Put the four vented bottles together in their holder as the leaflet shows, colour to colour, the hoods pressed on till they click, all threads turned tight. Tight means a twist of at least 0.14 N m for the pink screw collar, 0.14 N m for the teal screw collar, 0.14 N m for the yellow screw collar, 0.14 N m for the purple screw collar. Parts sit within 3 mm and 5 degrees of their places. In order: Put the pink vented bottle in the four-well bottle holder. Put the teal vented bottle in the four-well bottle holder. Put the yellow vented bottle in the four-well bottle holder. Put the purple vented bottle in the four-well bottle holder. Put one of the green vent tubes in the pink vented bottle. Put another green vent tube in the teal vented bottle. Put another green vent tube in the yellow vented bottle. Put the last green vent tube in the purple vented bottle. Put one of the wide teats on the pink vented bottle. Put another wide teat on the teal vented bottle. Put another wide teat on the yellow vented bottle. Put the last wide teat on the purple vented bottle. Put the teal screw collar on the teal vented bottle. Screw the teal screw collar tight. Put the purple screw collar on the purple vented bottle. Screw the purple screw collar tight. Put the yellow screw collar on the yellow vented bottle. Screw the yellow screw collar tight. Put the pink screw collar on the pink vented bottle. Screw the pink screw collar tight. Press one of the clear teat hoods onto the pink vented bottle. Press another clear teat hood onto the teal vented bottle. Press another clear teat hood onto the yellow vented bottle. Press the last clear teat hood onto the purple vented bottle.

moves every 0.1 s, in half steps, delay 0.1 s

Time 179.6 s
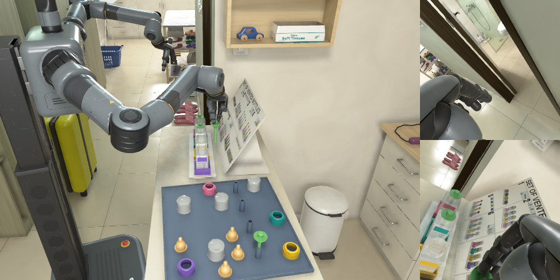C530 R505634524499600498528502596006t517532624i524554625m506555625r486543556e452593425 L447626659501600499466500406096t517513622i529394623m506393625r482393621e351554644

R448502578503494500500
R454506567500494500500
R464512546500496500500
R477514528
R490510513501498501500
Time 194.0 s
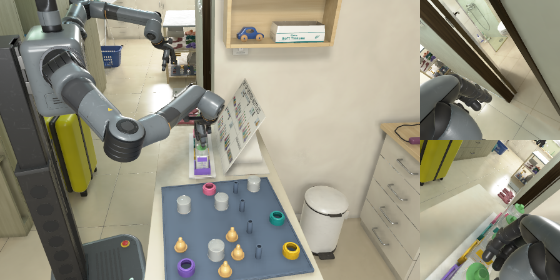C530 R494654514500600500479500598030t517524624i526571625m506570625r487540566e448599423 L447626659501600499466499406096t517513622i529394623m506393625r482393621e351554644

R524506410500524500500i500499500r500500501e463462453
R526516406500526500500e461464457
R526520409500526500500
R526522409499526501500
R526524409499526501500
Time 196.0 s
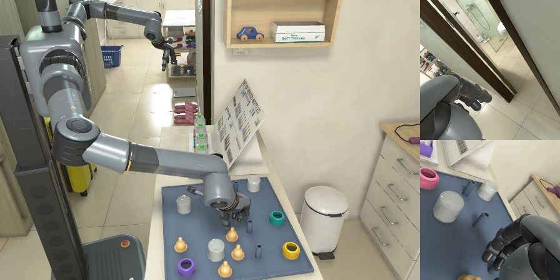C530 R518675430499600500560500580030t517523624i526570625m506570625r487540567e427589405 L447626659501600499466500406096t517513622i529394623m506393625r482393621e351554644

hold
R500506500t500503500i500498500m500497500
R500514500t500505500i500495500m500495500
R499516501t500505500m500495500
R497516500t500504500i500495500m500495500
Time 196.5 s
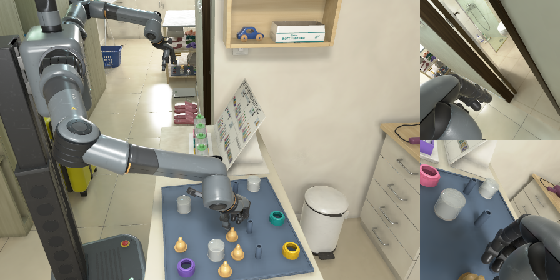C530 R518677430499600500560501580023t517527624i525567625m506566625r487540567e427590405 L447626659501600499466500406096t517513622i529394623m506393625r482393621e351554644

R499520499t500504500i500495500m500495500
R500522500t500504500i500495500m500495500
R500514500t500504500i500495500m500495500e506502503
Rt500504500i500495500m500495500
R500500500t500504500i500495500m500494500
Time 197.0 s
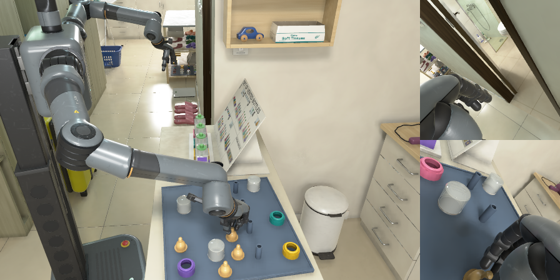C530 R518682430499600500560500580009t517533624i525559625m506559625r487540567e427593406 L447626659501600499466500406096t517513622i529394623m506393625r482393621e351554644

Rt500505500i499495500m500494500
Rt499500500i499494500m500499500
Rt500504498i500498499m500498498
Rt501510497i500497498m500496497r500500498
Rt501512496m500495497r500500497
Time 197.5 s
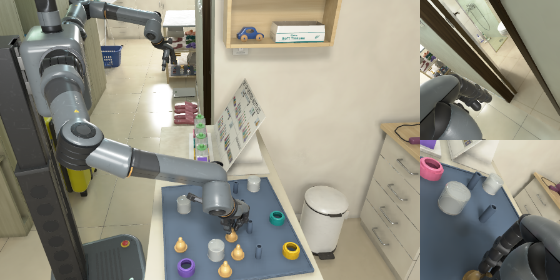C530 R518682430499600500560501580004t517534624i524555625m506555625r487540567e427593406 L447626659501600499466500406096t517513622i529394623m506393625r482393621e351554644

Rt501510497r500500497
Ri500496498r500500497
Rr500500497
Rr500500497
R499496501
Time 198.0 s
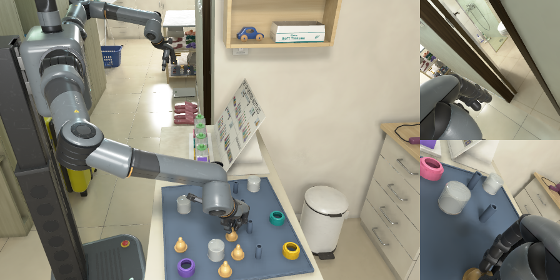C530 R518682430499600500560501580003t517536623i524555624m506555624r487540562e427593406 L447626659501600499466500406096t517513622i529394623m506393625r482393621e351554644

R500484506r500500497
R501468518
R501460544
R500458566m500495498r500501498
R500460586
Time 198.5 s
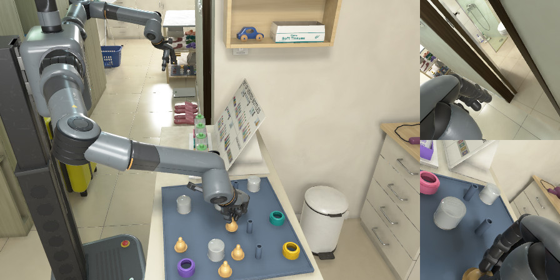C530 R518675437499600500560501580003t517536623i524555624m506555624r487540558e427588405 L447626659501600499466500406096t517513622i529394623m506393625r482393621e351554644

R500464595
R498468599r500502499
R498472599
R495472599
R493472599
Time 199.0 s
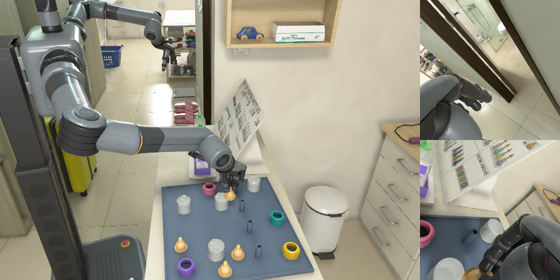C530 R517666463499600499560501580003t517536623i524555624m506555625r486543556e431583406 L447626659501600499466500406096t517513622i529394623m506393625r482393621e351554644

R491474600
R490474602
R491472600501502499500
R488472597
R485472597
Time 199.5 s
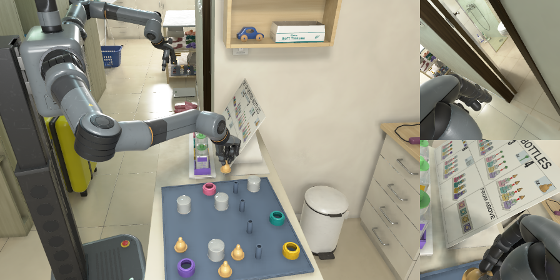C530 R515658491500600499561501579003t517536623i524555624m506555625r486543556e437590411 L447626659501600499466500406096t517513622i529394623m506393625r482393621e351554644

R485474597500500500500
R483472600
R481472599
R480474597e540524553
R480474597
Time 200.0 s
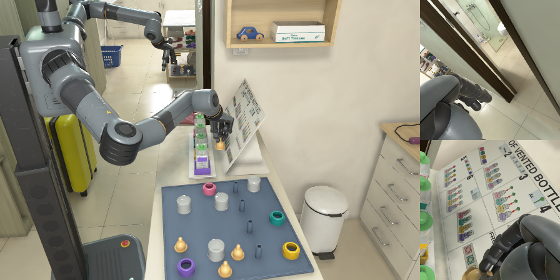C530 R510651518499600499561501579003t517536623i524555624m506555625r486543556e446601422 L447626659501600499466500406096t517513622i529394623m506393625r482393621e351554644

R478472596
R476472596
R474472597500502500500
R473474596
R470472596
